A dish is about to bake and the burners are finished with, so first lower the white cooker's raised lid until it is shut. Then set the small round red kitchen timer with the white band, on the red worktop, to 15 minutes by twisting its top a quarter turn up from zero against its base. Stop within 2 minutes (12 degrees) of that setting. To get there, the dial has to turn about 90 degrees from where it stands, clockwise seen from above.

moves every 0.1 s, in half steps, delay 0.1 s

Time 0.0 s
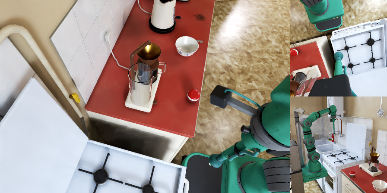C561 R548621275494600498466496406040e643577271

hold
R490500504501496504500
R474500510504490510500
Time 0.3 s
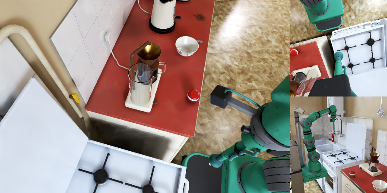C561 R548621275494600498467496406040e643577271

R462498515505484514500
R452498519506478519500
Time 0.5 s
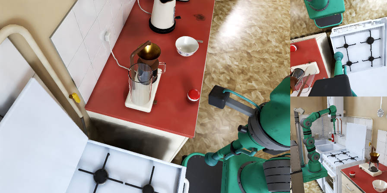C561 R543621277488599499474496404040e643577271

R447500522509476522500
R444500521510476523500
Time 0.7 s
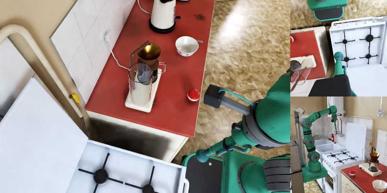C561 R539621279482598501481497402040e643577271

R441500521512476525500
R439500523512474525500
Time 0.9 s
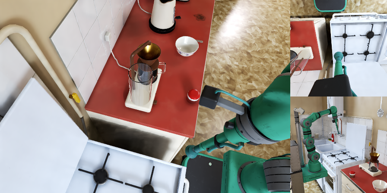C561 R531621282472596503492501400040e643578271

R441500521512474525500
R441500521513476523500
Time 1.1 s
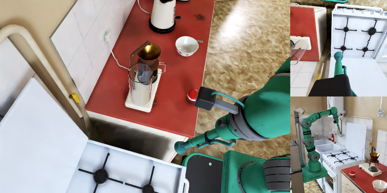C561 R526621283465594504500504400040e643578271

R441500521515476522500
R439502523515476522500
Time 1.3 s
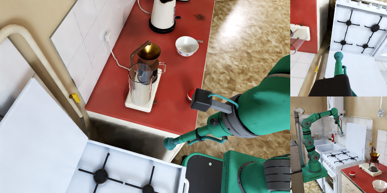C561 R519621286457590505509510401040e643578270

R439502523516476523500
R441500521516476523500
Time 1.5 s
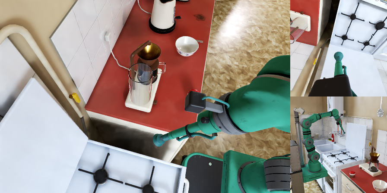C561 R512622288450586506517516403040e643578270

R439500523517478522500
R439502523520480522500
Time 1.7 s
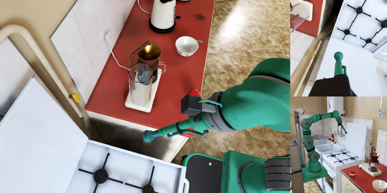C561 R505622291443582506525524406040e642578270

R438504521520480522500
R438502521520480522500
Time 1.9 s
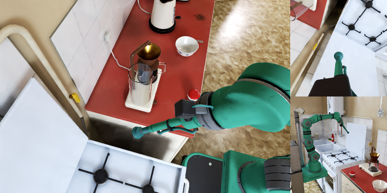C561 R498623293436576508530534411040e641578270

R439502523522480521500
R439502523525482521500
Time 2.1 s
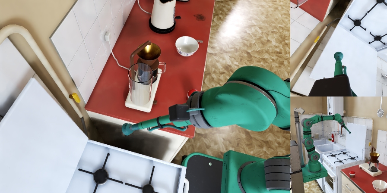C561 R491623296430571508534543416040e639578270

R438502521525482521500
R438504521526484520500
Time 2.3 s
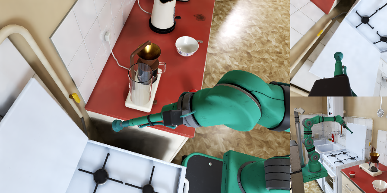C561 R483623299423563509537556425040e635578271

R438504521527486521500
R437504520527486521500
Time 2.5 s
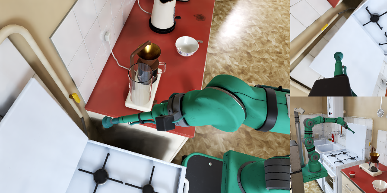C561 R477624300419558511537563432040e634578271

R438504521529488520500
R438504521530490518500
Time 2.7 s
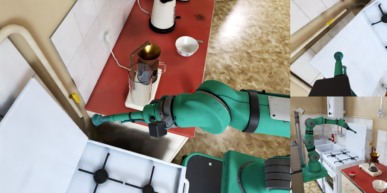C561 R470624303415551512535573441040e630578272

R438504518530492518500
R437504520530494518500
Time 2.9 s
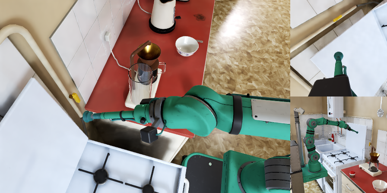C561 R462625306411542515531583454040e623579273

R437506520532496517500
R438508518532496517500
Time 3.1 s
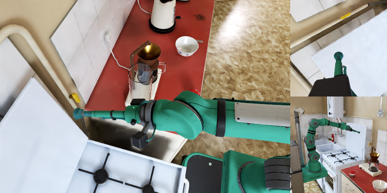C561 R454626308408535518527590465040e617580275

R440504517532498517500
R443506517530500516460
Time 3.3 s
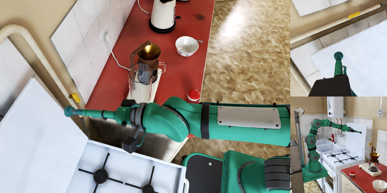C561 R449627309406529520524594474040e614581275

R447508516526502511500
R453506513519502509500
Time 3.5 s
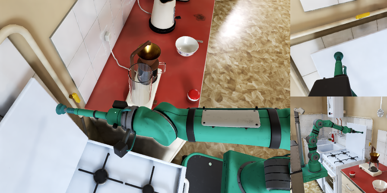C561 R441628312405521524519597487040e604582277

R458504511511502506500
R467502508
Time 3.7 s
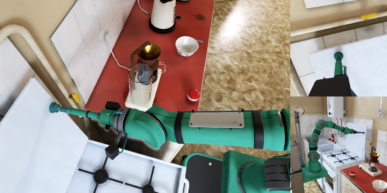C561 R436629313405518526517598492000e599584278

R478500506
hold
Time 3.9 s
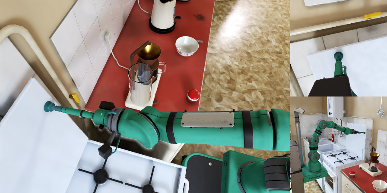C561 R434629314405518526517598492000e597584278

hold
R517494498503500506500
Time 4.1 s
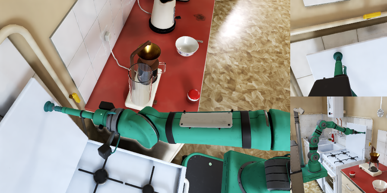C561 R434629314405518526516598492000e596585278

R540496491502500511500
R564498485504500516500
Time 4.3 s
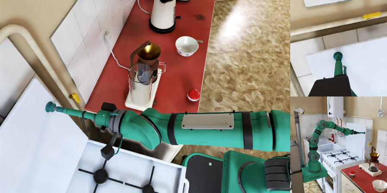C561 R437629313404514526513599493000e597585278

R577502481505500517500
R589508479506500519500
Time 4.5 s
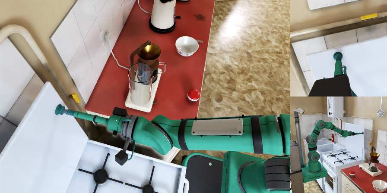C561 R447630310404504526502600495000e605584276

R593514477506500519500
R592520479506500519500
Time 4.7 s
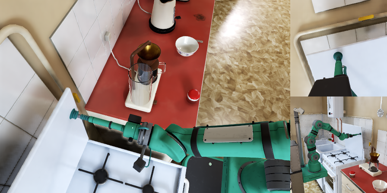C561 R455631308404496526495600497000e608584276

R586524481505500517500
R574524484505498512500
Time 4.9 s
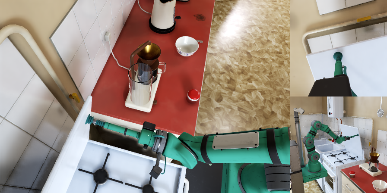C561 R466634305404486526486599499000e613585275

R560522486505496506500
R540518488507488496500
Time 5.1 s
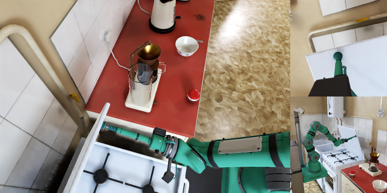C561 R475638303405480524479598501000e616587274

R526512490508482488530
R522512491509480483500
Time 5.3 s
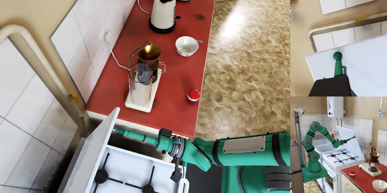C561 R478640302403482517482598503000e620587274

R522514488511478482500
R523516490511476482500
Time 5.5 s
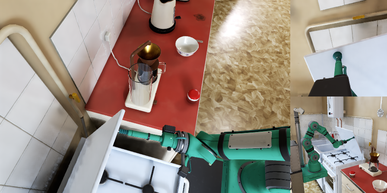C561 R480641300402485510485599505040e621586274

R526522493511476482500
R526522493511476482500
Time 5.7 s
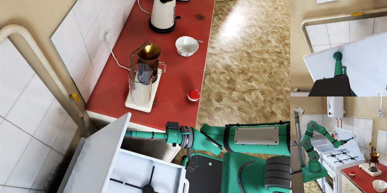C561 R484643299400492498492599509040e626585273

R526522493511474485500
R529522496511472485500
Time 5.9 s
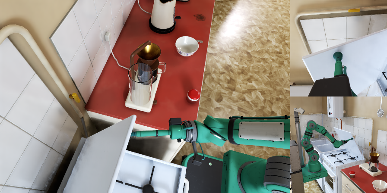C561 R487645298401497490496599511040e627584273

R528522498511472485500
R530520500512470486500
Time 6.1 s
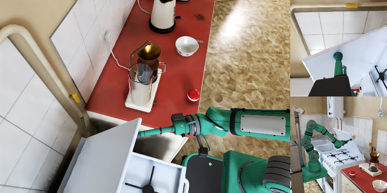C561 R491648297403504477501599516040e627583273

R531522499512470486500
R530522500512470486500
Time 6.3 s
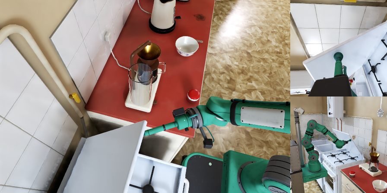C561 R495650296407511465503598522040e625582275

R530524500512468486500
R528524501512468486500
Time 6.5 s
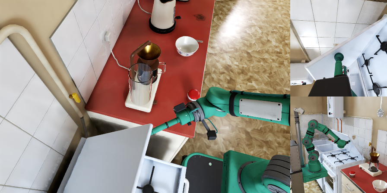C561 R498652296411516457505597526040e623582276

R530526500510470488500
R531526501512470489500
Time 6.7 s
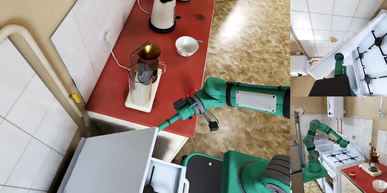C561 R501655295418522447506595531040e620582280

R530528503513470488500
R527528503513470488500
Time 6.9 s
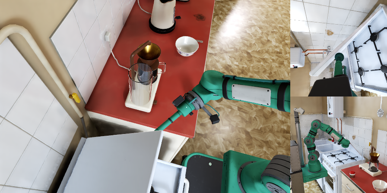C561 R506658295426529439506593536040e618582283

R527530503512470489500
R527530503512470489500
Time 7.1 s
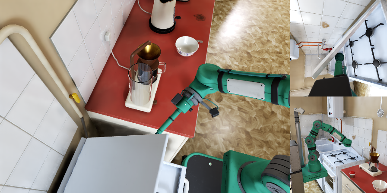C561 R509662295436535432506591542040e615583286

R527532503513470491500
R525534501515470492500
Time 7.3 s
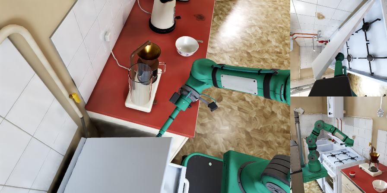C561 R514666295449543426504588548040e610584291

R525538501516470491500
R524540500516470491500
